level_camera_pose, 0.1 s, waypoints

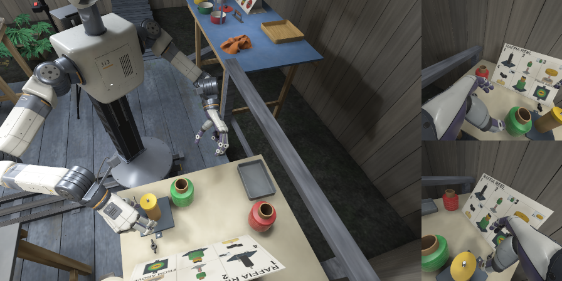R -182 706 231, 33 92 20, 69 -9 -72, 74, tips 15 2 124, 24 92 126, 7 91 125, -10 40 66, -22 39 59. L 13 678 478, -40 70 -59, -83 0 56, 76, tips 15 -1 125, 24 -92 126, 6 -92 125, -10 -40 66, -22 -39 60. Camera 906, 3 80 60, 100 -4 0
R454677308533592520569491428074t500500500i500500500m500500500r500500500l500500500 L503669369460570441417500556076t500500500i500500500m500500500r500500500l500500500

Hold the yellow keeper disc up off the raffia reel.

R454676318542589517545496411074 L503670370460569440417500556076i500500499r500501500l501500500
